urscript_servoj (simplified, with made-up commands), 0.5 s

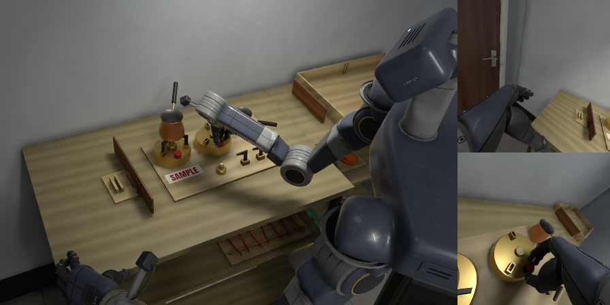R joints 13 37 -12 72 -31 -108 84, 520 -368 69, 0 0 -100, -14 -99 0, 22, tips 15 28 124, 24 65 125, 7 65 125, -10 42 57, -22 41 52. L joints 43 32 -2 100 61 -89 10, 522 311 268, 31 -72 -62, -95 -24 -20, 96, tips 15 12 123, 21 -106 124, 4 -106 125, -13 -107 122, -28 -104 102. Torso joints 577. Base. Camera 160 736 1052, 21 -72 -67, -93 -35 8
right: servoj([0.2328, 0.6391, -0.2114, 1.2635, -0.5446, -1.8904, 1.4697])
right: rq_move(198)
right: set_thumb([0.015, 0.028, 0.124])
right: set_index([0.024, 0.065, 0.125])
right: set_middle([0.007, 0.065, 0.125])
right: set_ring([-0.010, 0.042, 0.057])
right: set_little([-0.022, 0.041, 0.052])
left: servoj([0.7422, 0.5505, -0.0305, 1.7384, 1.0565, -1.5528, 0.1795])
left: rq_move(0)
left: set_thumb([0.015, 0.012, 0.123])
left: set_index([0.021, -0.106, 0.124])
left: set_middle([0.004, -0.106, 0.125])
left: set_ring([-0.013, -0.107, 0.122])
left: set_little([-0.028, -0.104, 0.102])
set_torso([0.577])
set_base([0.000, 0.000, 0.0000])

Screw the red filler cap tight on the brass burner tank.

right: servoj([0.5441, 0.3905, -0.3152, 1.6464, -0.1321, -1.4271, 0.4042])
right: rq_move(187)
right: set_thumb([0.015, 0.027, 0.124])
right: set_index([0.024, 0.067, 0.125])
right: set_middle([0.007, 0.067, 0.125])
right: set_ring([-0.010, 0.040, 0.065])
right: set_little([-0.021, 0.039, 0.058])
left: servoj([0.7414, 0.5508, -0.0310, 1.7365, 1.0554, -1.5514, 0.1792])
set_base([0.000, 0.000, 0.0002])
